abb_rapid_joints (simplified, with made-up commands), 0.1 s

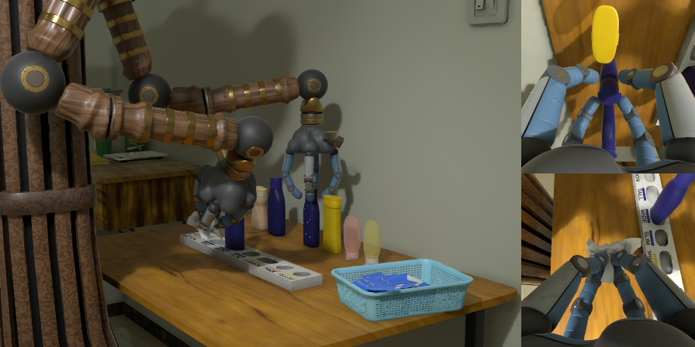R joints -9 -37 15 116 54 -89 31, 231 -133 146, -5 71 -71, 74 -45 -50, 0, tips 0 -10 181, 13 3 182, 2 10 180, -12 -3 181. L joints -24 11 5 87 0 -98 74, 590 53 144, 0 -1 -100, -58 -81 1, 50, tips 0 35 178, 33 0 179, 0 -35 178, -34 0 179. Torso joints 573. Camera -340 -1623 495, 42 90 -15, 91 -42 -1
T_ROB_R: MoveAbsJ [-8.9,-37.1,15.4,116.0,53.7,-89.3,31.4], v10, fine, tool0;
T_ROB_R: g_MoveTo 0.3;
T_ROB_R: Set_thumb [0.0,-10.0,181.4];
T_ROB_R: Set_index [13.3,2.6,181.8];
T_ROB_R: Set_middle [1.7,9.9,179.9];
T_ROB_R: Set_ring [-12.1,-2.6,180.6];
T_ROB_L: MoveAbsJ [-23.9,11.2,4.8,87.3,-0.5,-98.4,73.6], v10, fine, tool0;
T_ROB_L: g_MoveTo 49.9;
T_ROB_L: Set_thumb [0.0,34.7,178.3];
T_ROB_L: Set_index [33.0,0.1,178.9];
T_ROB_L: Set_middle [-0.3,-34.8,178.5];
T_ROB_L: Set_ring [-34.2,0.4,178.6];
Set_torso [573.0];

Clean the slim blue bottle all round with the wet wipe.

T_ROB_R: g_MoveTo 0.0;
T_ROB_R: Set_thumb [0.0,8.3,170.4];
T_ROB_R: Set_index [-11.9,-0.3,166.6];
T_ROB_R: Set_middle [0.0,-10.5,166.8];
T_ROB_R: Set_ring [10.5,0.3,166.4];
T_ROB_L: MoveAbsJ [-24.0,11.1,4.7,87.2,-0.5,-98.0,73.7], v30, fine, tool0;
T_ROB_L: g_MoveTo 43.3;
T_ROB_L: Set_thumb [0.0,30.8,178.8];
T_ROB_L: Set_index [28.0,0.1,178.9];
T_ROB_L: Set_middle [-0.3,-30.8,178.5];
T_ROB_L: Set_ring [-30.2,0.4,178.6];
